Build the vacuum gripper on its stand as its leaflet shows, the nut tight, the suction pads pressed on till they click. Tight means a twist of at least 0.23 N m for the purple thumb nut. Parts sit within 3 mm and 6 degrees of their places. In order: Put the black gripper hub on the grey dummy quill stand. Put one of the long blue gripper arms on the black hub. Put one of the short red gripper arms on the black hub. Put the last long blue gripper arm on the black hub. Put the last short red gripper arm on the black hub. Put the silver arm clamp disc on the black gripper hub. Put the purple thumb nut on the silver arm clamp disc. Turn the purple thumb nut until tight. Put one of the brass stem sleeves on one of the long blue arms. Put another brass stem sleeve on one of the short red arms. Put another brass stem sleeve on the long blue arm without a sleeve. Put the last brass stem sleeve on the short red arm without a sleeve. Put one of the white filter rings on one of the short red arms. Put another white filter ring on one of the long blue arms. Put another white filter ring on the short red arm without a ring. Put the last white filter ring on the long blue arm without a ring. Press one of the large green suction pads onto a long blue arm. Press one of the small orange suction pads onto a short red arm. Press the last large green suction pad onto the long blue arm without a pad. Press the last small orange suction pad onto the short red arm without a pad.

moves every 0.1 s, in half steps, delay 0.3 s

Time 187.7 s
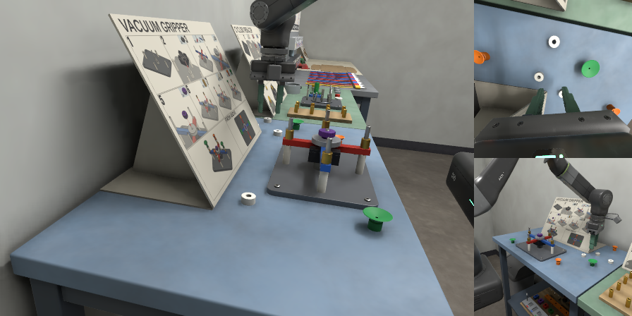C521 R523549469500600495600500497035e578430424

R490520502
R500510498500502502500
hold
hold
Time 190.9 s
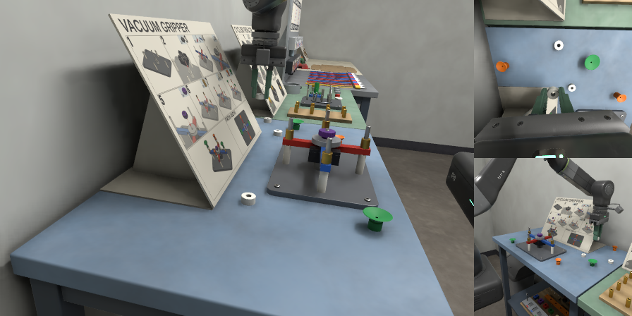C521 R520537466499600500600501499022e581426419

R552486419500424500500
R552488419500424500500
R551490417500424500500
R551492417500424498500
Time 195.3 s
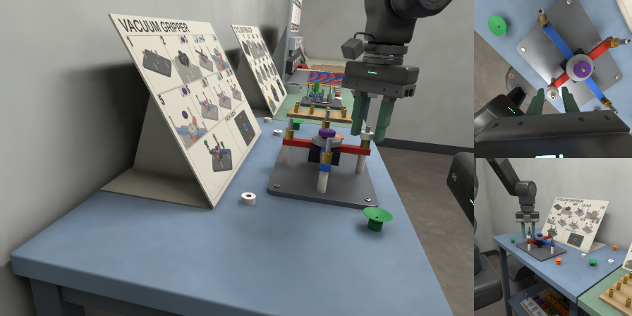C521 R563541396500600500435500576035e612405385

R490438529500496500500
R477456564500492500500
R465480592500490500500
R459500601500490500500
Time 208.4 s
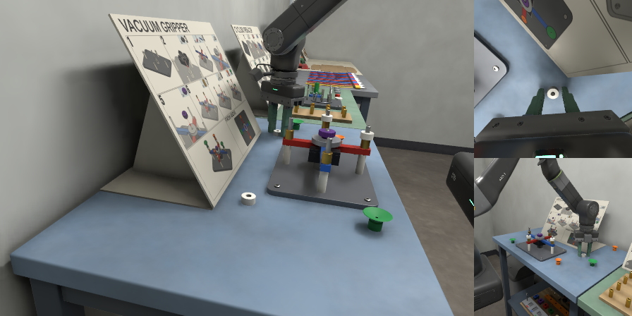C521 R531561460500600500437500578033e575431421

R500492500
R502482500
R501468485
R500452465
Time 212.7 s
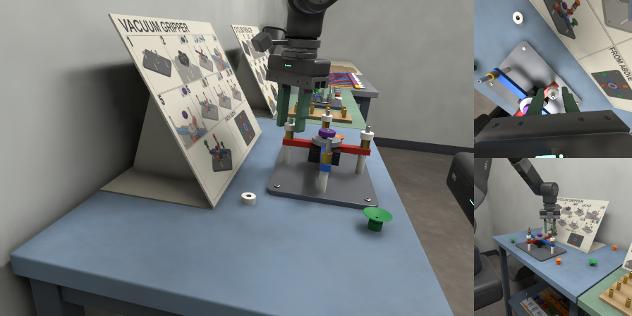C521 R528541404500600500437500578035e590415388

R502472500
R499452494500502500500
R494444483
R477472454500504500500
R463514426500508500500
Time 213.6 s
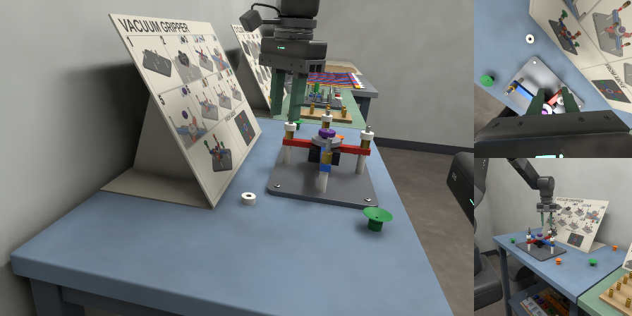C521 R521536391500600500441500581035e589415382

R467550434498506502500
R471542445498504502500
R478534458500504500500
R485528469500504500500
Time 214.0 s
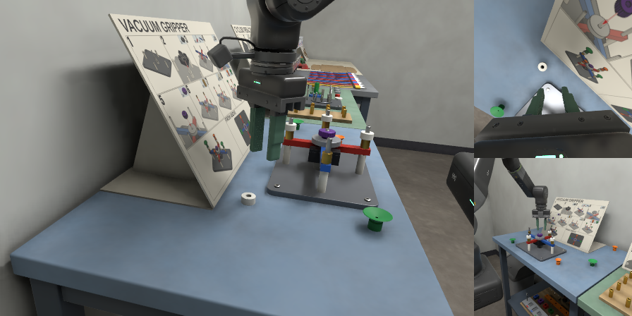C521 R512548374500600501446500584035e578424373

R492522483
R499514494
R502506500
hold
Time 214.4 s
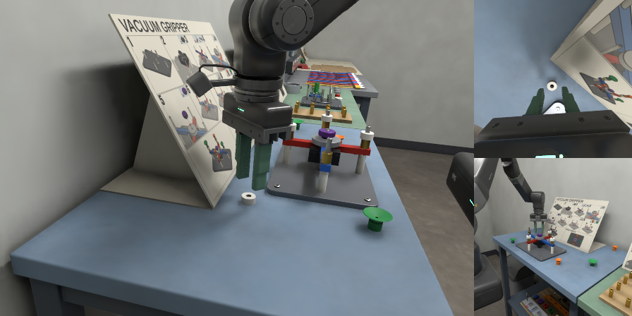C521 R509554367500600501448499585035e574428369

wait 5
R503498503
hold
hold
hold
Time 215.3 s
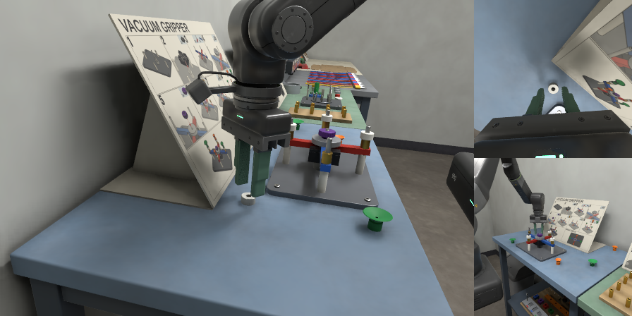C521 R509556367500600501448500585035e572429368

R502504500
R502510500
R502518502
R502520502
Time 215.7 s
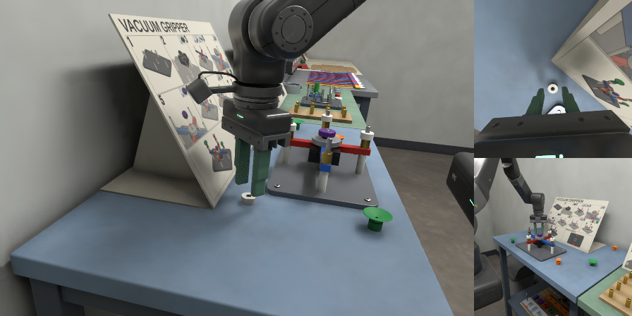C521 R509556367500600501448500585035e572430368

R502516502
R502510502
hold
hold
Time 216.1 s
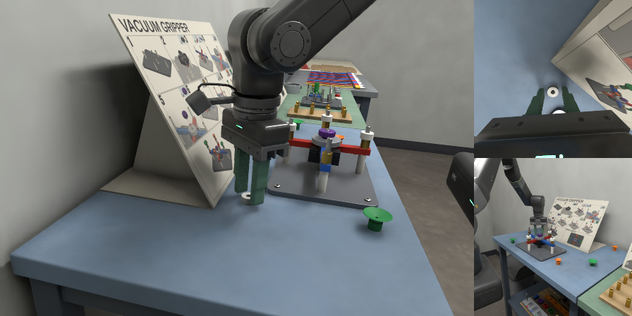C521 R509560367500600501448500585035e570432368

hold
R502498500498500500479
hold
hold
hold
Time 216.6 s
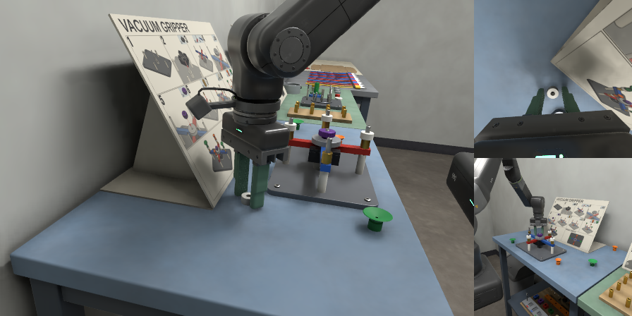C521 R509561367500600500448500585035e570432368

hold
hold
R502494502
R502484502
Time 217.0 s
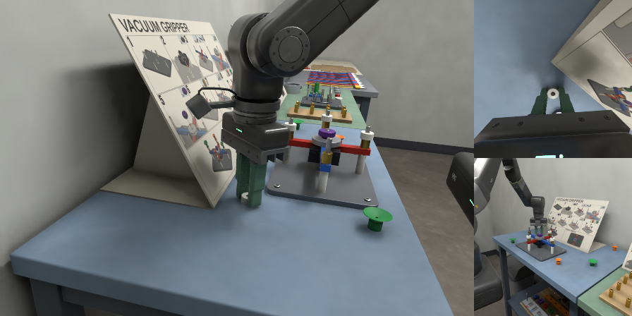C521 R509561367500600500448500585022e570432368

R509468504
R520452506
R537438510
R554428515
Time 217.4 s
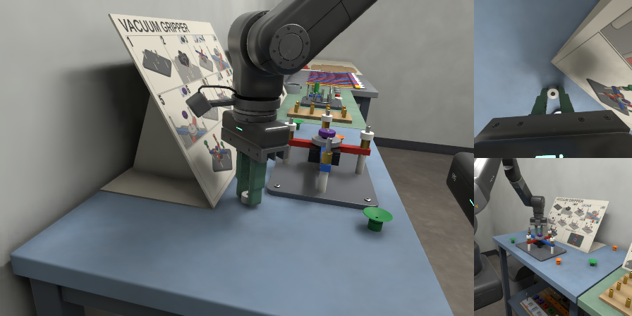C521 R509559367500600500448500585022e572430368

R566428518
R570432519
R567440518
R563450517
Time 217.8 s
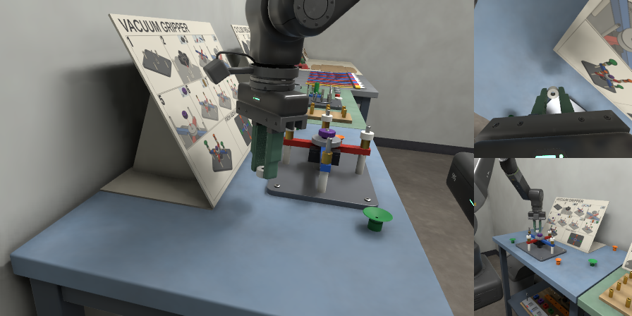C521 R517545369499600500448500585022e585419372

R557460516
R550468513
R543480511
R533496509
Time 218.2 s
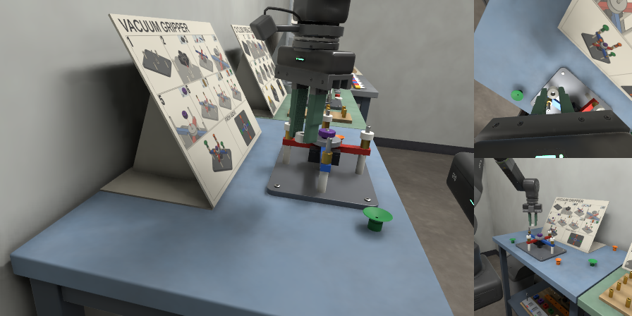C521 R531534373499600500448500585022e600410376

R520508506
R509510504
R504508501
hold
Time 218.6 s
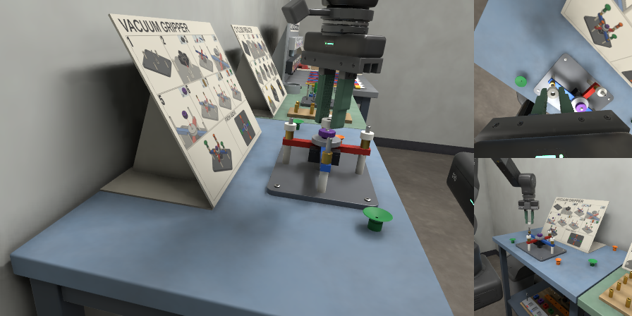C521 R539531375500600500448500585022e606408378

hold
hold
R500504500
R498510500
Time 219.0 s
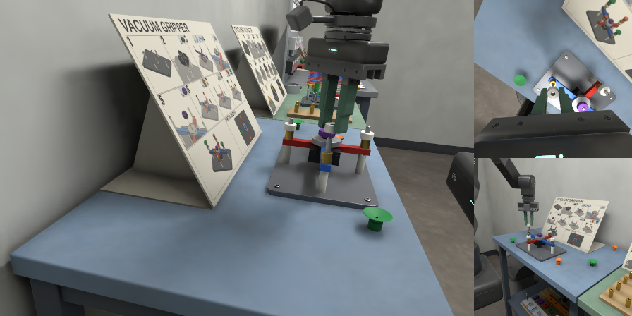C521 R540532375500600500448500585022e605408378

R500514500
R500512500
R502512500
R502516502
R502522502
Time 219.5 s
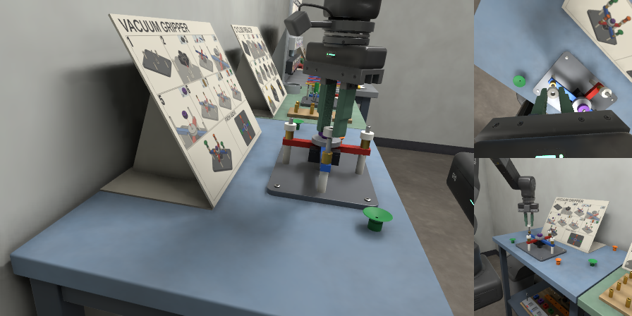C521 R539534375500600500448500585022e604409377

R500524502
R502518502
R502510502
R502504500
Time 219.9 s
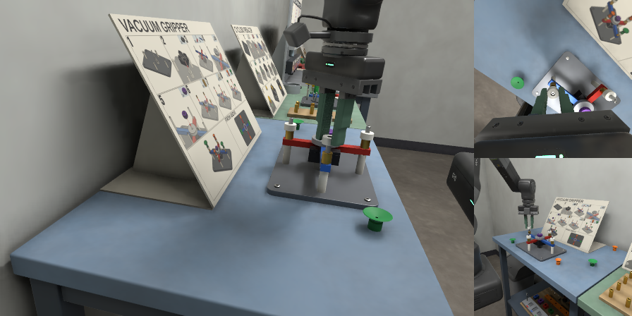C521 R539539375500600500448500585022e600411376

hold
hold
hold
R500500502500502500529
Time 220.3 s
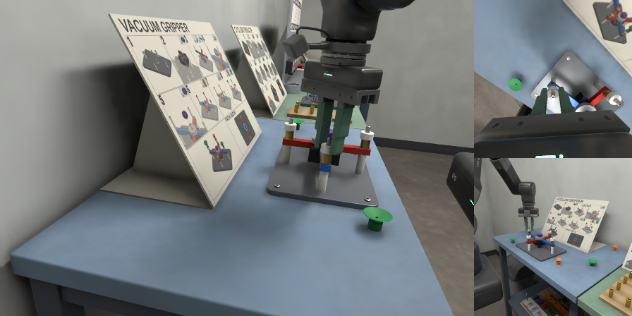C521 R539541375500600500448500585022e599411376

hold
R502500502500500500500
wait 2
R500500500
R500494500
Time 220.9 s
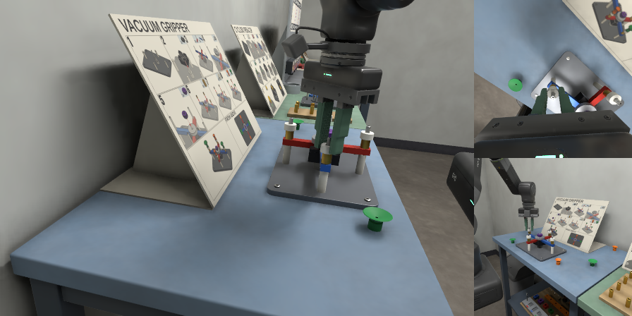C521 R539541375500600500448500586027e599411376

R502482502
R515468503500498500500
R536458506500496500500
R561472497500494500500
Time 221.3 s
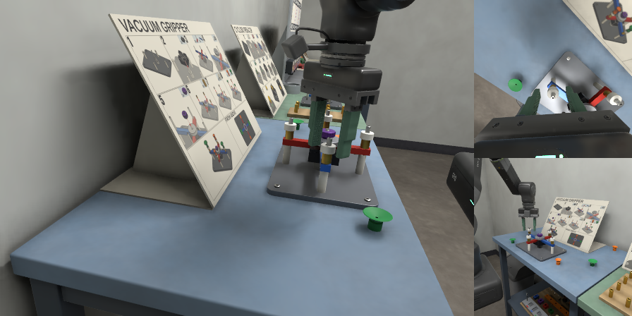C521 R539540375500600500448500585051e600411376

R576502475500492502500
R565532451500490500500
R534550433500490500500
R508554426500492500500
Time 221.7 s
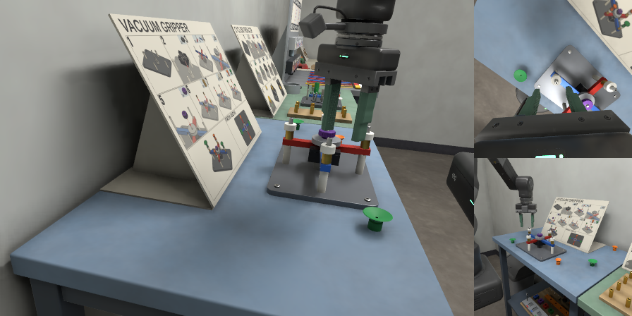C521 R548534374500600500445500584051e611406377

R497550433500492500500
R494540446498494498500
R495534460498496498500
R499526476
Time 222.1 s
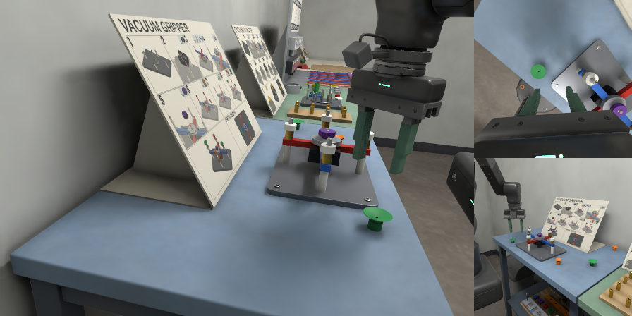C521 R555543362499600501440499580051e607409370

R500520490
R502512498
hold
hold
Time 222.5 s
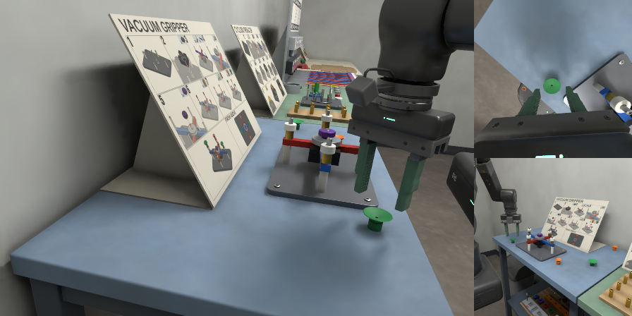C521 R553551353500600500438500578051e600413363

hold
R500506502500498502500
R500514502
R502520502
R500524502
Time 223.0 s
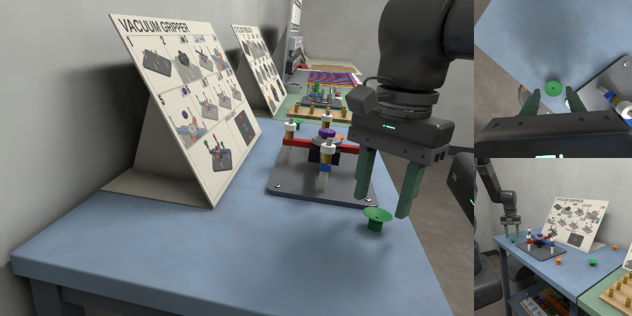C521 R553553352500600500438500578051e599414361

R500520502
R500512502
R502504502
hold
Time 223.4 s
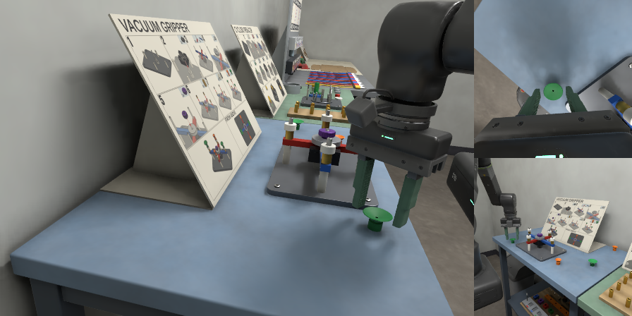C521 R553557352500600500437499578051e595417359

hold
hold
R500498502500500500482
hold
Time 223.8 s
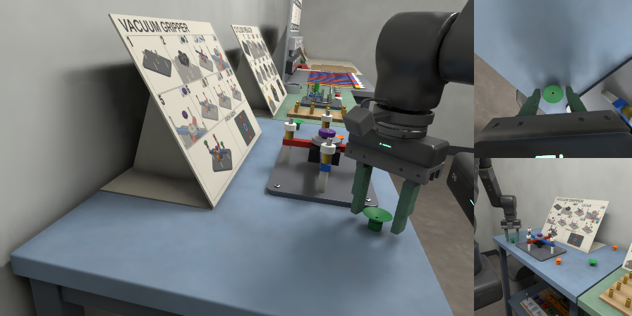C521 R553559352499600500437499578051e595417359

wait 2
R502500502
hold
R502494502
R500484502
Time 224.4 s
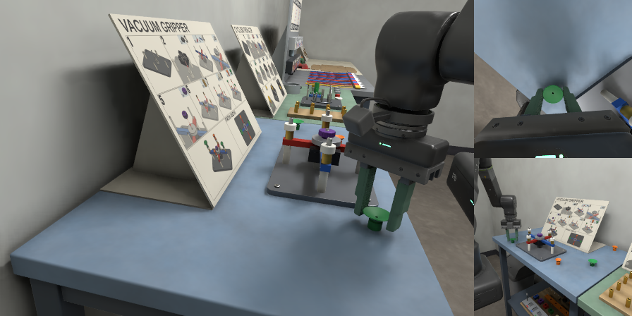C521 R553559352499600500437499578039e595417359

R499468506
R493450514
R485434526
R478422538
R474418547
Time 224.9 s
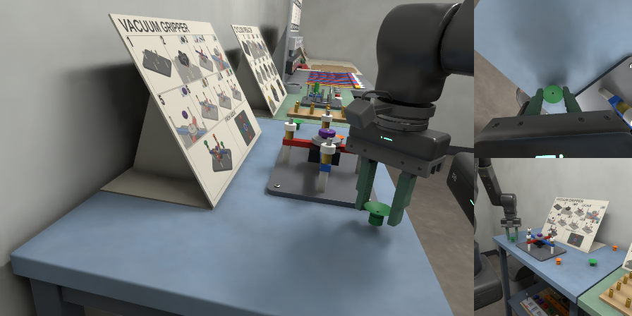C521 R553554353500600500437499578039e599414362

R471422552
R471430552
R470440550
R471456545
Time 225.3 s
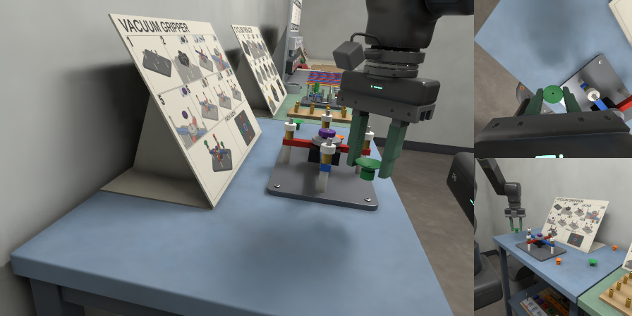C521 R548538361499600500437500578039e608408373

R475474543500500500500
R481496533
R490516521
R495524507
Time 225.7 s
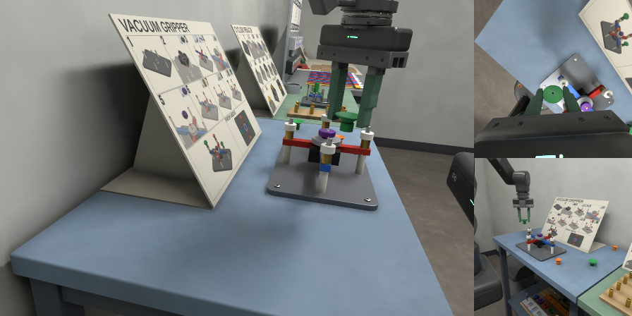C521 R542526371500600500437500578039e611406378

R498518502
R502510502
hold
hold
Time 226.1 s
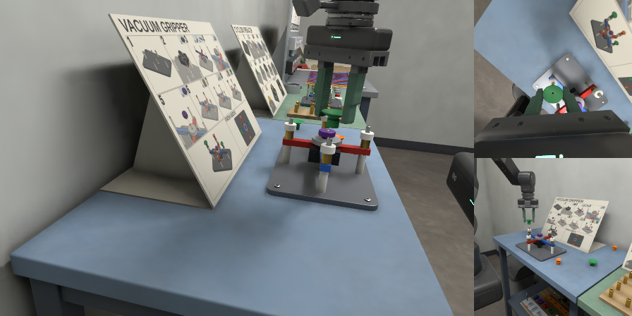C521 R539529375500600500437500578039e607408378

R500498500
hold
R500502500
R502510500
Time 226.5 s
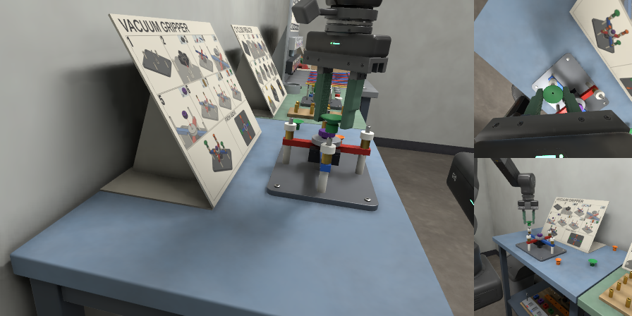C521 R539530375500600500437500578039e607408378

R502514500
R500514500
R500514502
R502516502
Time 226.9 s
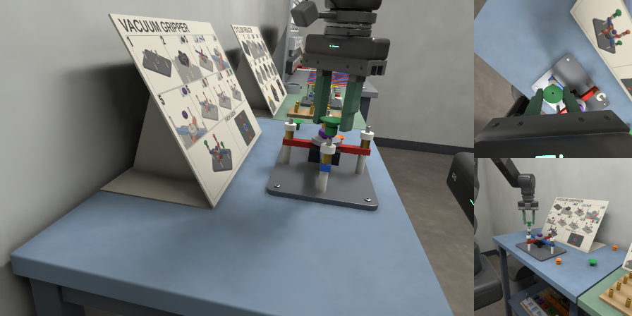C521 R539532375500600500437500578039e606408378

R502514500
R502512500
R502508502
hold
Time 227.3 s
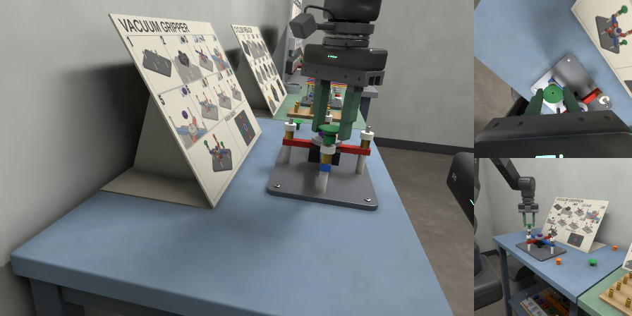C521 R539535375500600500437500578039e603409377

hold
R500502502
R500500502
R500498502
R500496500
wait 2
R500496502500500500514
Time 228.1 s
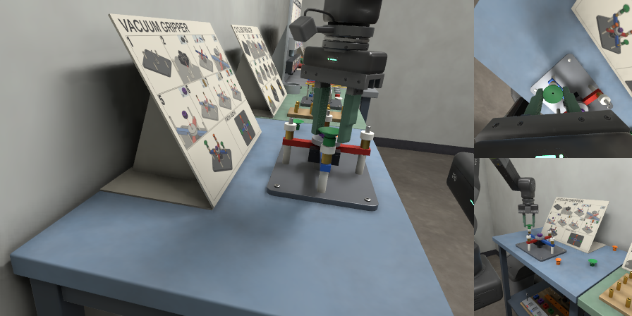C521 R539535375500600500437500578039e603409377

R500496502500500500513
hold
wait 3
R502492500
R502482500
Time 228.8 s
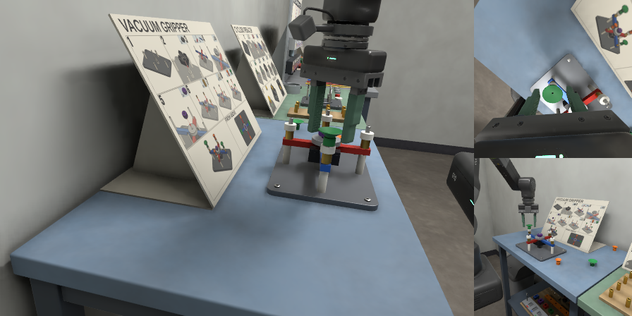C521 R539535375500600500437500578053e603409377

R499472515498500500500
R495464542
R489466570497498503500
R484474592495498505500
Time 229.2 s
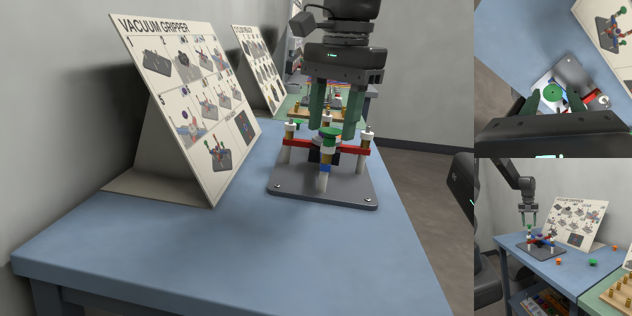C521 R539533375500600500437500578052e605408378

R480484603495498505500
R477492608497498505500
R477498608497498505500
R476500606497498507500
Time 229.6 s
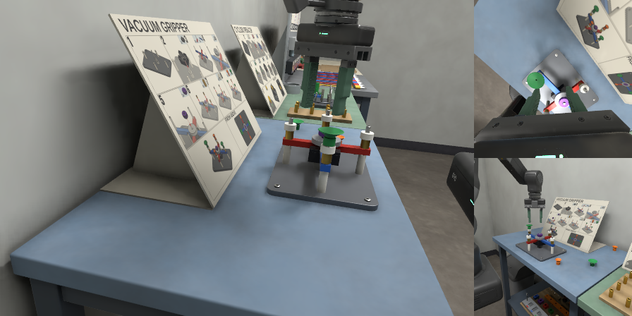C521 R537527388498600497436501577052e607407383

R474504606497498507500
R474508606499498504500
R474510604497498505500
R472510605497496505500
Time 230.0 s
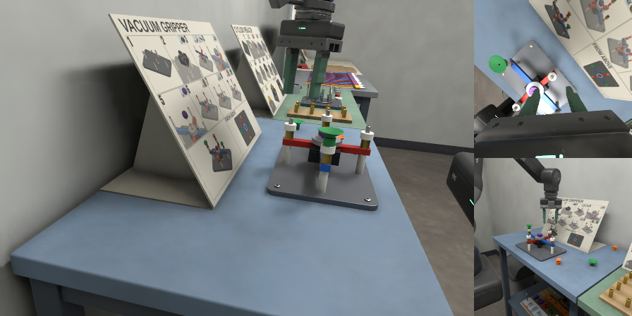C521 R531526414493600493435501576052e601409394

R472512605497496505500
R470516603497498505500
R467516600497500507500
R464518598497500507500
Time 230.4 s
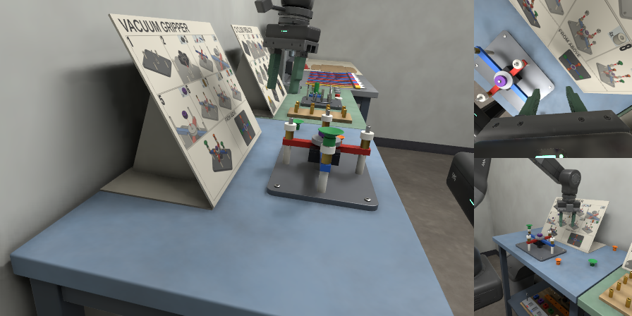C521 R525528436491599490433501574052e593415406

R462520597497502505500
R457524592495504505500
R449526585495508507500
R439530577496514509500
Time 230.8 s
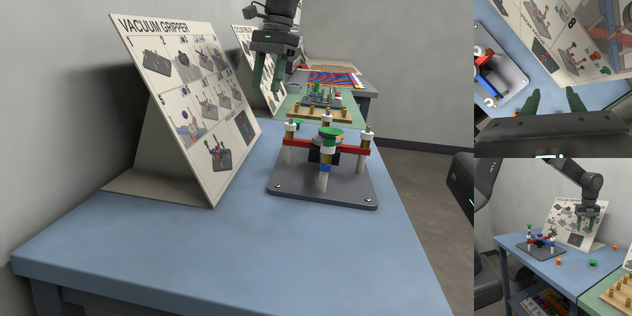C521 R518532455487598488433500574052e586421415

R431532567494520510500
R424536556494524510500
R426536543494526510500
R431534530496526511500
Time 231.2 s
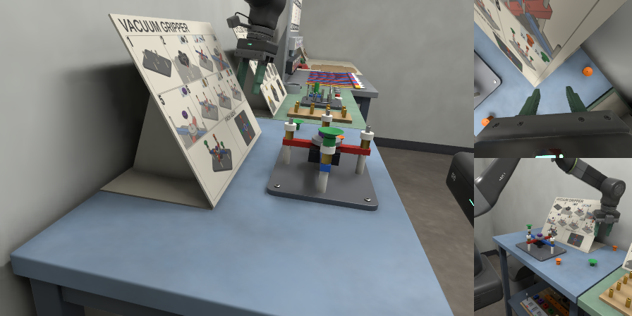C521 R505539476481597485439501579052e574437431

R445532520498522509500
R460530513497516507500
R475526506499510504500
R490518500
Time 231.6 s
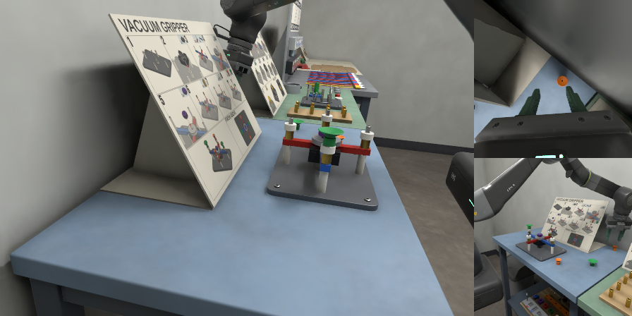C521 R491546485473595484452501588052e568447436

R498508498500502502500
R502504498
hold
R502498498
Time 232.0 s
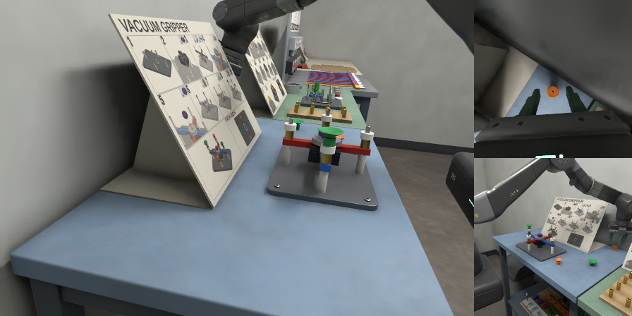C521 R485552487469594486459501591052e564453438

hold
hold
R502498498
R501498496
R501498494
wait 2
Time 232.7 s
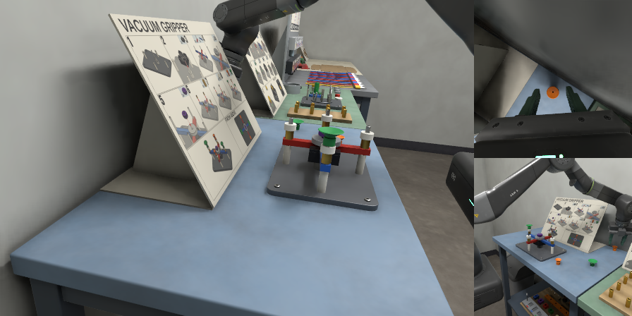C521 R485552487469594486460500591052e564453438

hold
R502504500500500500488
R504512501
R504520499
R502524500
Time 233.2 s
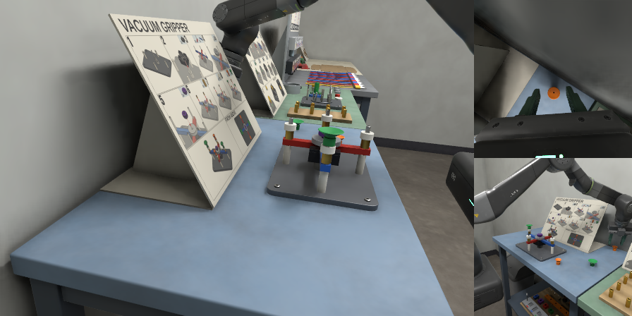C521 R485552486469594486460500591052e564453438

R500518498
R500510498
R502504498
hold
